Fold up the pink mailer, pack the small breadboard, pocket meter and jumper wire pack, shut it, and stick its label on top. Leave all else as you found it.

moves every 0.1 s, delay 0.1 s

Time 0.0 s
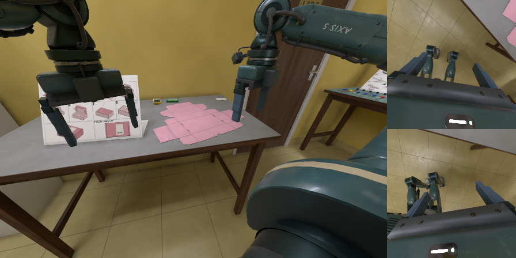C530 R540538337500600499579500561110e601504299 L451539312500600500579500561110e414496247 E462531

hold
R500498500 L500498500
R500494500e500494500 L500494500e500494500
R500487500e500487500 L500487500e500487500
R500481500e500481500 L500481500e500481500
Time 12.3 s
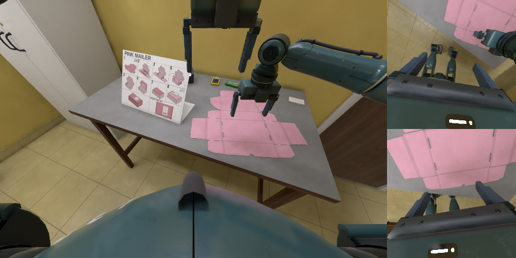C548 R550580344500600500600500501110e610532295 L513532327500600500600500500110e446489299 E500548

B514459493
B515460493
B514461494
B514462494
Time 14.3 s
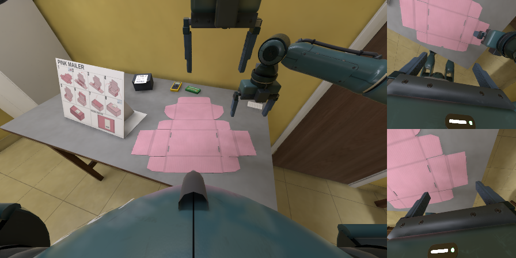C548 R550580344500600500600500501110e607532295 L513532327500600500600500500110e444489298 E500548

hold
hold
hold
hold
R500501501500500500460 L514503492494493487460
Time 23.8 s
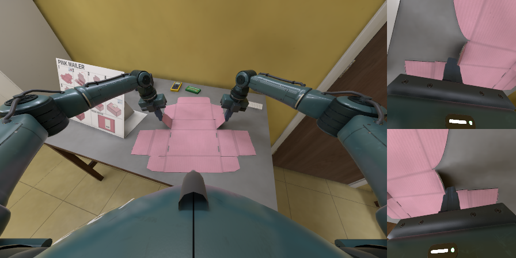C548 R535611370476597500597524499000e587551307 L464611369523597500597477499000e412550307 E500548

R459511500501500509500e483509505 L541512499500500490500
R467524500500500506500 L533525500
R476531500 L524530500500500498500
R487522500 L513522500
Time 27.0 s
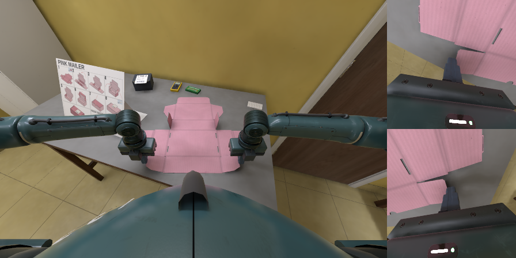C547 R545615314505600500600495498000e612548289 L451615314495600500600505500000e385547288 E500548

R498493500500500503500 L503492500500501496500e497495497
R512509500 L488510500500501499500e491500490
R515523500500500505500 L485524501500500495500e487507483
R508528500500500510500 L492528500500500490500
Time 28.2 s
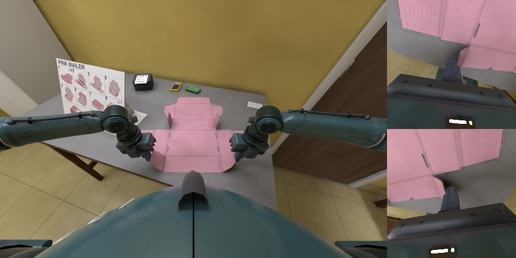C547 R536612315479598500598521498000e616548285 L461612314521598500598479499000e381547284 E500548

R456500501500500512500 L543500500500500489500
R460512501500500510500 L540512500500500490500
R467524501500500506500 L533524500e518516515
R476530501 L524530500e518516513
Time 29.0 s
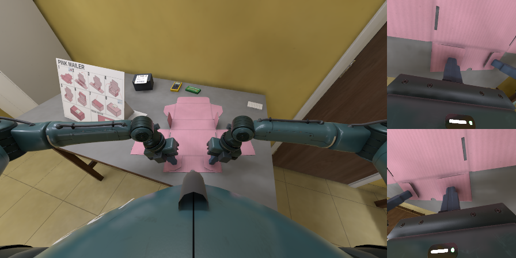C548 R518619315467595500595533498000e607556292 L480619314533594499594467499000e391554292 E500548

R529463500500500491500 L475469500500500507500e488479494
R532459498500497490500 L473464501500500509540e489476495
R526465494501486491500 L477462508500500510500e496474501
R517475489501473493500 L484465516500500512500
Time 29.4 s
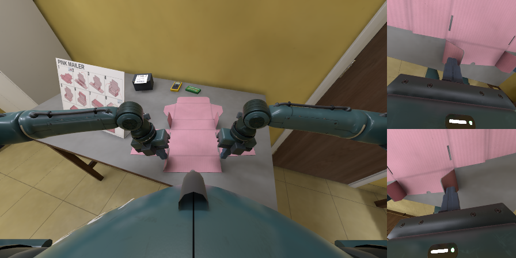C548 R529604314479598500598521506000e612546290 L470606315521598500598479499008e387545291 E500548

R507488486500464495500e498489504 L499474527500500512500
R500496485500460498500e495494506 L513484536500500511531
R497500485500459499500e494498507 L522492540500500509500
R497501484500459499500e492499508 L525497539500500508540
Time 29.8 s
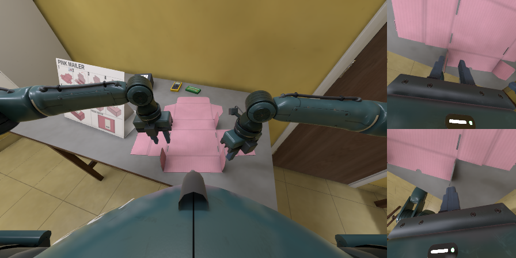C548 R530601308486599491581516557000e610543292 L473598329506600500600494499044e399539301 E500548

R496501484500459499500 L528509531500500506540
R496501484500459499500 L531522522500500504540
R497501485500460500500 L531530514501500502540
R497501486500462500500 L529529510501500500539
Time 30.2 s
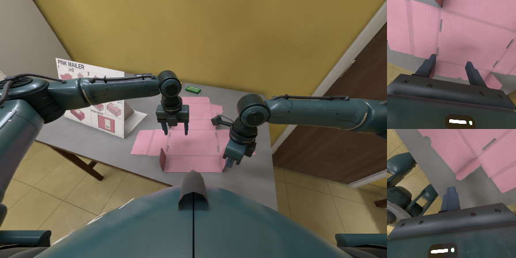C548 R529601301494599487536515592000e606543296 L485604339499600499600501499080e417542310 E500548

R497501489500468500500 L524525507
R498500492500477499500 L517519505
R499500496500488500500 L509511503
R500500499500496500500
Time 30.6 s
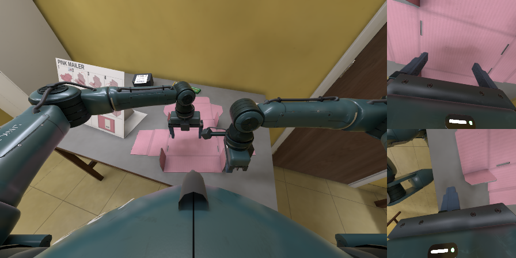C548 R528602297500599486502514599000e603543298 L493612341500600499600500499110e424546311 E500548

hold
hold
R499517501500499500500e498505501 L502517503
R499532502 L504534505
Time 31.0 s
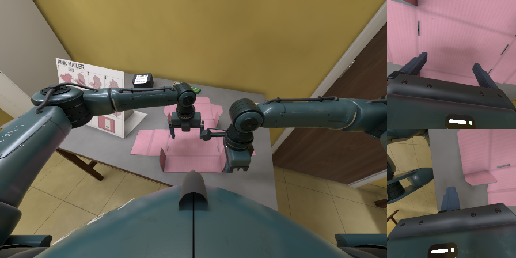C547 R528604298500599486501514599000e603544299 L493615342500600500600500500110e425548312 E500548

R500534502500498500500 L504537504
R500525504 L502526502e506510499
R499513511 L501516500
R500503522501500500500
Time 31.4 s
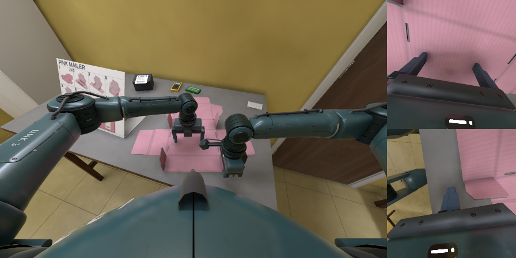C547 R528615301500599486500514599000e601549300 L494623344500600501600500500110e428551312 E500548

R501491525503500500500
R502483523505500500500
R502481524506500500500
R501482528507500500500
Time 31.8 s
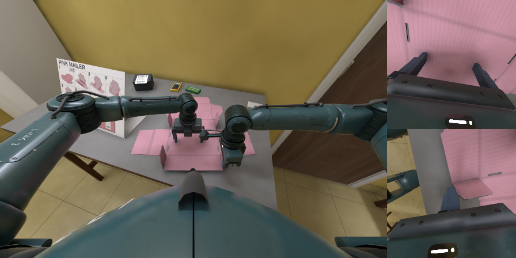C547 R528609309500600491499509600000e601546300 L494623344500600501600500500110e428551312 E500548

R500486532508500500500
R500490533507501500500
R500495534
R500499534e493495505
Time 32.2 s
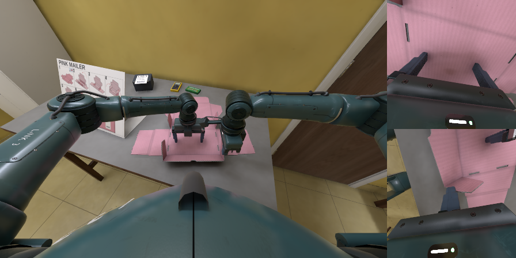C547 R528603320501600499500501600000e600542302 L494623344500600501600500500110e428551312 E500548

R499504533
R498508530
R499513525
R500512519
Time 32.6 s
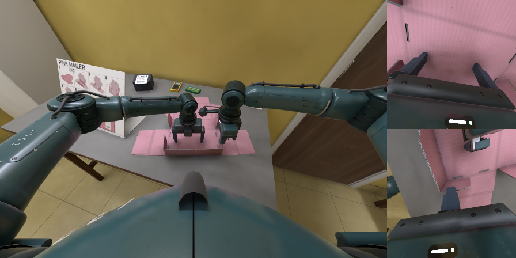C547 R527604332500600500500500600000e597542304 L494623344500600501600500500110e428551312 E500548

R501494513
R500475514501500500500
R500473536504500501500
R499486559507499501500e481490511
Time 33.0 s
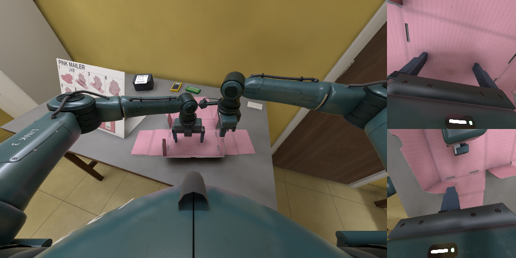C547 R527597340500600503500497600000e595540305 L494623344500600501600500500110e428551312 E500548

R500498572508500500500e474495513
R500501575509500500500e471499513
R500502575509500500500e466502513 Le501508498
R500506572509500500500e462505512
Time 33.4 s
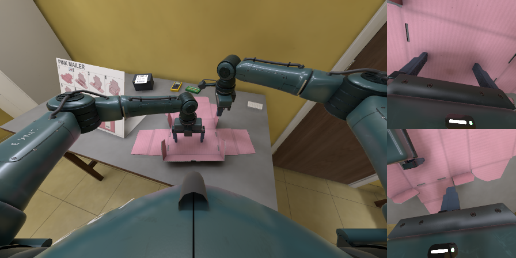C547 R527596369500599514500486599000e582538311 L494622344500600501600500500110e428551312 E500548

R500524559508500500500e464513509
R500544541506500500500e468523506
R500548523
R500540509
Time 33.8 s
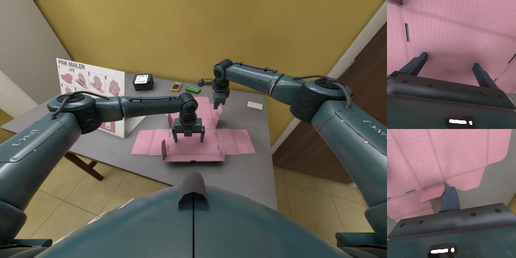C547 R527609387500598522500478598000e568546313 L494623344500600501600500500110e428552312 E500548

R501524493
R501508482
R501494479503500500500
R501490479504500499500
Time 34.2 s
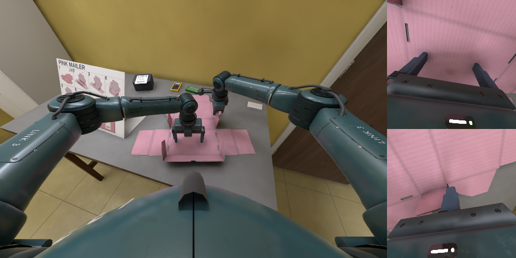C547 R528612383500597525500475597000e575548312 L494623344500600500600500500110e428552312 E500548

R501489478504500499500
R500488477504500500500e525488493
R500488475504500500500
R500491473504500500500
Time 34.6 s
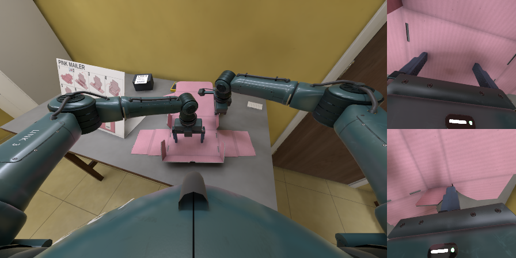C547 R528605374500594535500465594000e586542309 L495623343500600500600500499110e428552312 E500548

R500495473504500500500
R500498473504500500500
R500501473504500500500
R499503473504500500500
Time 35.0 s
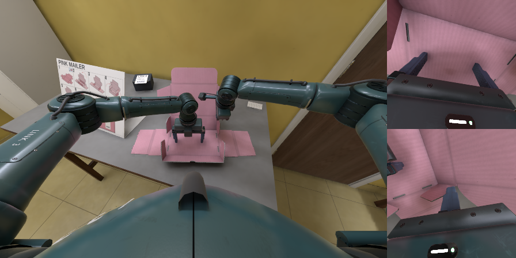C547 R528602363500590543500457590000e594541305 L495623343500600500600500499110e428552312 E500548

R499506474505500500500
R499509476505500500500
R500513482
R500515489 L499514500
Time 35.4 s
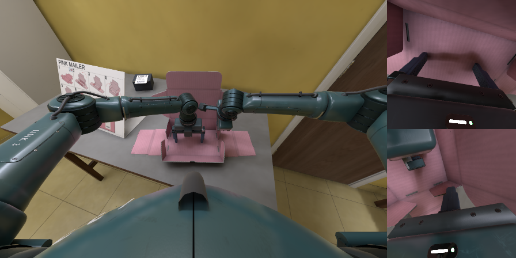C547 R527604354499587549500451587000e598543303 L495623344500600500600500499110e428552312 E500548

R501513495 L499504499
L499490497
L499468495e493481502
L499449495500502500479e490470502
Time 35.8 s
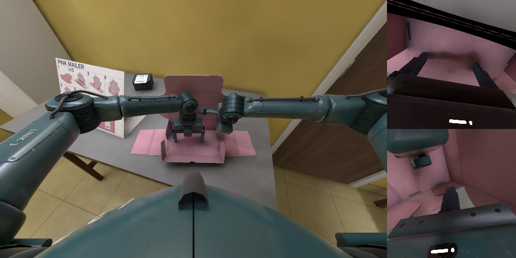C548 R527604353499586550500450586000e598543302 L494617342500600500600500500110e427549312 E500548

L494447492500511500500
L489454488500520500500
L485468486500528500500
L483481485499533500500
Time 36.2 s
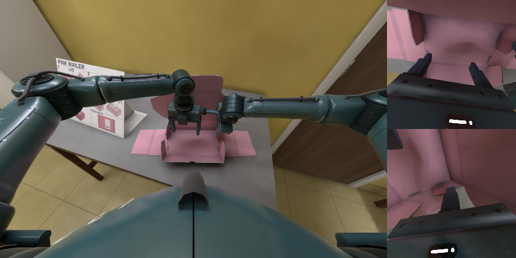C547 R527604353499586550500450586000e598543302 L490598337500600501597500474089e420539311 E500548

L481489485499535500500
L481491485499535500500
L481491486500535500500e480493492
L482492486500535500491e479492490
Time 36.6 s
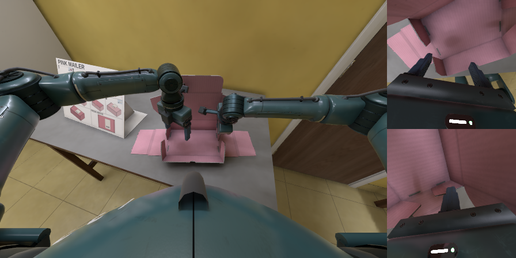C547 R527605353499586550500450586000e598543302 L482594331500600500572500431089e410537308 E500548

Re498502501 L482496485500535500500
L481501484499534501500
L481505484500534501500
L483510484500533500500
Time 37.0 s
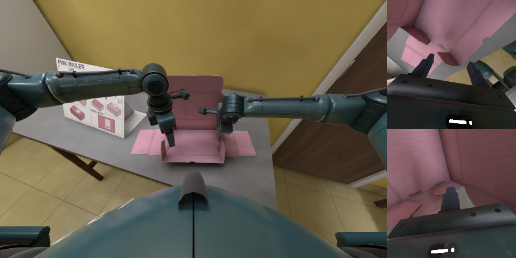C547 R527604353499586550500450586000e598543302 L474593324500600500530500405080e402536303 E500548

L486511487499527500500
L489509491499520500500
L494505495500511500500
hold
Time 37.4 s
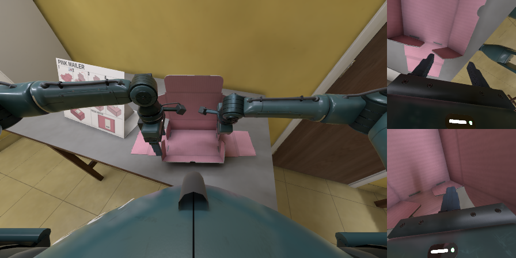C547 R527604353499586550500450586000e598543302 L470596320500600500500500400080e397538300 E500548

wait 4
L501501501
hold
hold
L500501501
hold
L500503502
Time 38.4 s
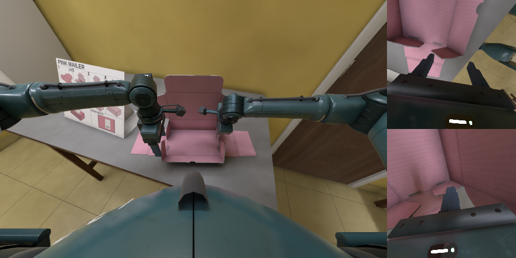C547 R527604353499586550500450586000e598543302 L470596320500600500500500400080e397538300 E500548

L498515505500501500500
L496527510
L497523518
L499510524
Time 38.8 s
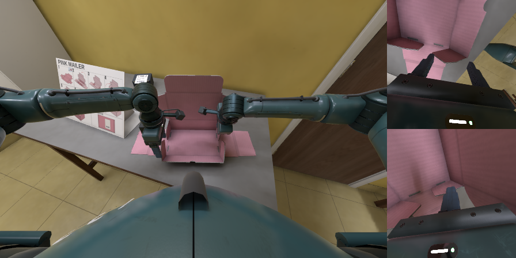C547 R527604353500586550500450586000e598543302 L469604324500600500499500400080e398542300 E500548

L501500527e508495506
L501497526e510494507
L501499528
L501503528
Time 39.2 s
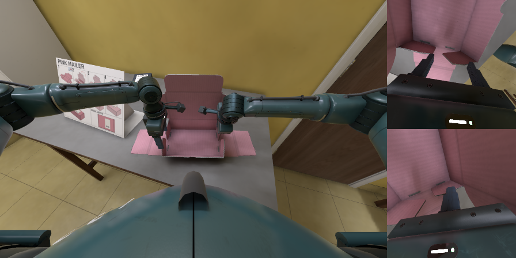C547 R527604353499586550500450586000e598542302 L469603335500600499499499400080e401540303 E500548

L502506526
L503509522
L502513514
R502508496497501500530 L500515507
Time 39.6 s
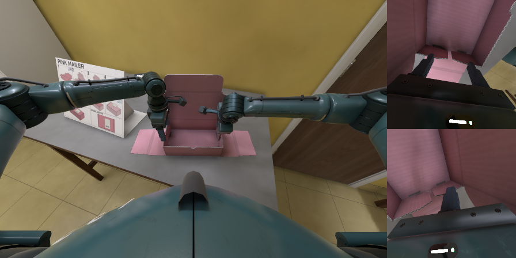C547 R527604353499586550500450586000e598542302 L470605343500600499499499400079e405541305 E500548

R507496492497503500500 L500514503
R514485489495507502540e512487493 L500514502500500501500
R523488489492520506500
R528499491489533510500 L498514500
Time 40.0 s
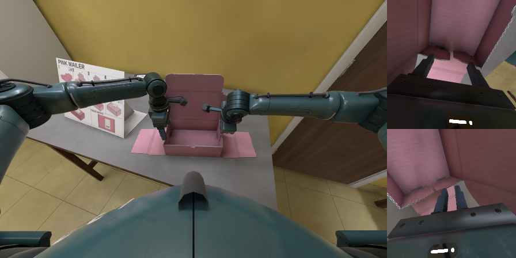C547 R533600349502589545513455588027e602540300 L470605344500600501498501400079e406542306 E500548

R531511492487540512500
R531513493487542513500
R530514492487542512500
R529514491487541512500e516506485
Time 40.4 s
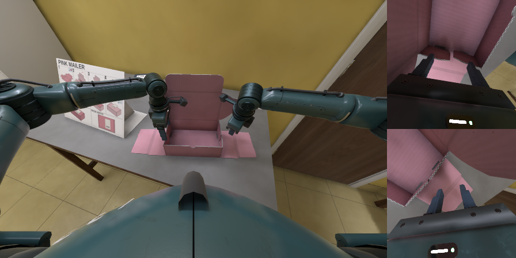C547 R545604345506597525568478570040e608544295 L470605344500600501498501400079e406541306 E500548

R528513492487541512500e516505484
R528514493487541513500e516505483
R528520493487539512500
R527525494489535510500
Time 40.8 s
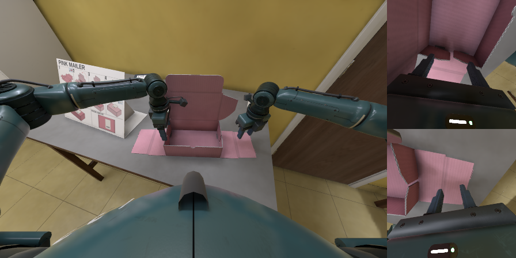C547 R557610341496600505598503521040e614547288 L470605344500600501498501400080e406542306 E500548

R521530496493523507500
R514531499497510503500
R508525501499503501500
R505516502
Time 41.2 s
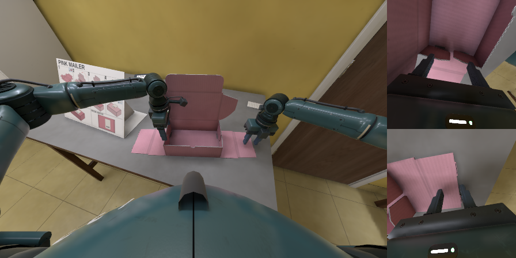C547 R564622340490600500599510499040e617551284 L470605344500600501498501400080e406541306 E500548

R502508501
hold
hold
R501500497499501500500
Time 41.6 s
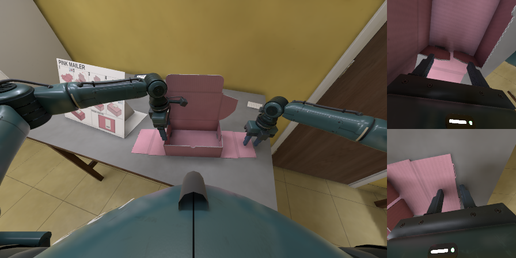C547 R564622340490600501600510499039e617551284 L470605344500600501498501400079e406542306 E500548

R501496493499502500500
R501500494
R500508498
hold
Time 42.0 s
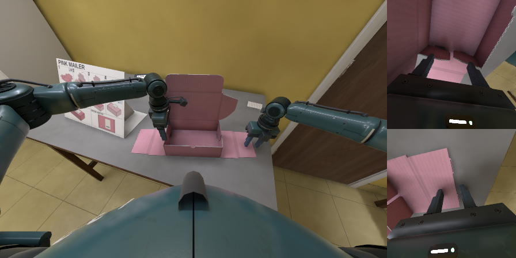C547 R565622338490600501599510497040e618551282 L470605344500600501498501400080e406542306 E500548

R499506501
hold
hold
R495504502
R491502502
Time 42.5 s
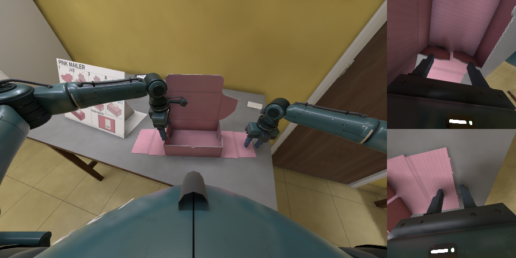C547 R565622338491600501600509496041e618551283 L470605344500600501498501400079e406542306 E500548

R488501502
R488500502
R492497502
R493491502500500502500
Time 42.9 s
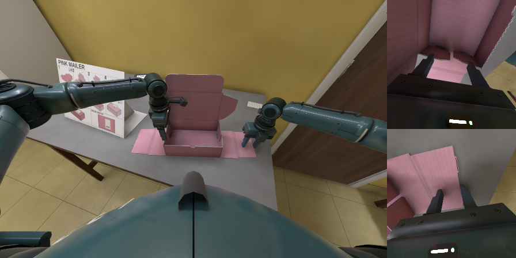C547 R562622338491600500600509496042e616552284 L470605344500600501498501400079e405541306 E500548

R492484502500500504500
R489479502500500505500e503490499
R485475502500499505500
R480474502
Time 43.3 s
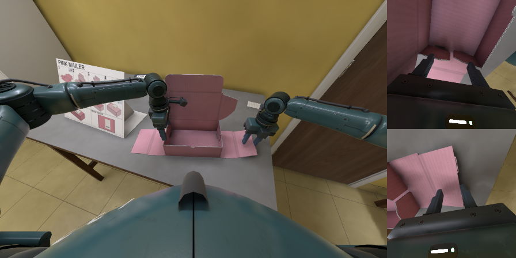C547 R560614338488599501599512496042e617548284 L470605344500600501498501400080e405542306 E500548

R475478503500499501500
R476483503
R494492502501499505500
R516503501501499512500
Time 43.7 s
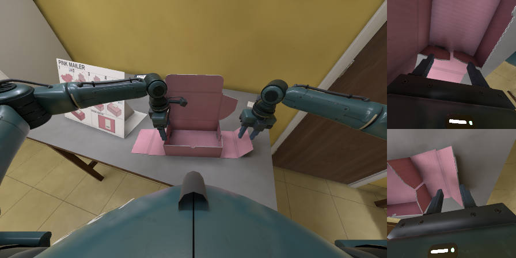C547 R554606338486599501599514496040e616546286 L470605344500600501498501400079e406542306 E500548

R527514500500500515500
R526523500500500514500
R517531501500500512500
R509533501500500510500
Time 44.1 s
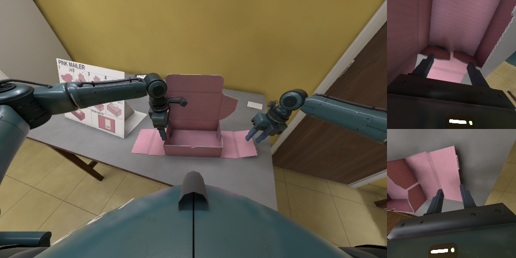C547 R564614338467594501594533497040e623550275 L470605344500600501498501400079e406542306 E500548

R498523502
R490509502
R486498502500500499500
R487492502500500497500
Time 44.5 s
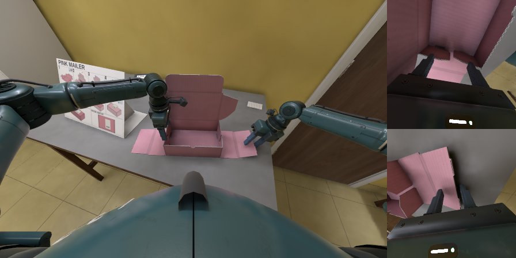C547 R561619338463593502593537497040e622552276 L470605344500600501498501400079e406542306 E500548

R487487502499500493500
R484484502499500489490e490490519
R481484502499500486500
R480486503500499485500
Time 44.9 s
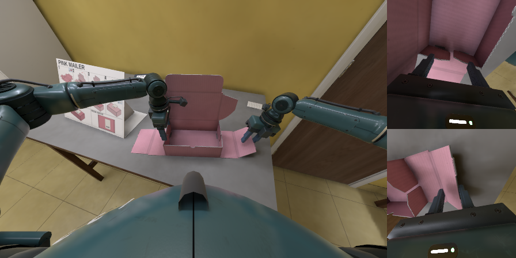C547 R556612338477597501597523496031e618549282 L470605344500600501498501400079e406541306 E500548

R480490503500499486500
R481493503500500488500
R487497502
hold
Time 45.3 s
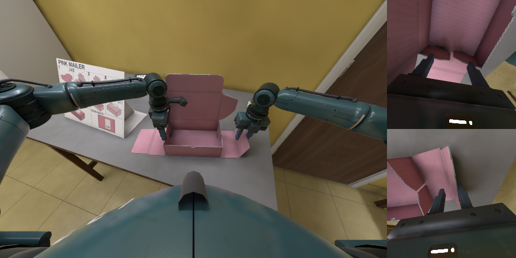C547 R549609338493600501600507496031e612547291 L470605344500600501498501400080e406541306 E500548

hold
R499501501499500500469
hold
hold
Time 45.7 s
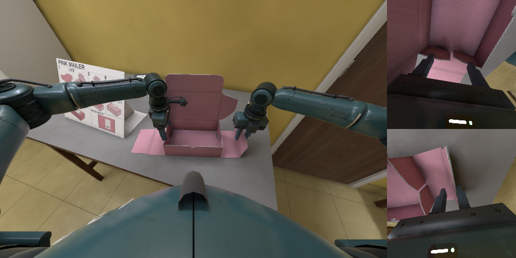C547 R549609338493600500600507496016e611547291 L470605344500600501498501400080e406541306 E500548

hold
hold
hold
hold
hold
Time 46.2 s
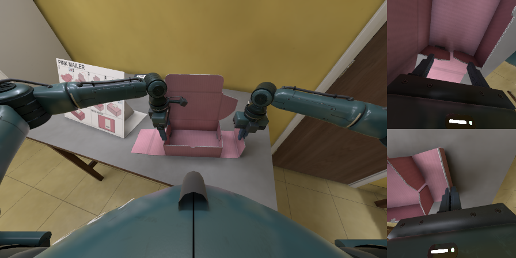C547 R550609338493600500600507496002e611547291 L470605344500600501498501400080e406541306 E500548

R496495502500500497500
R493487502500500495500
R489479502500500494500
R486476502500500496500
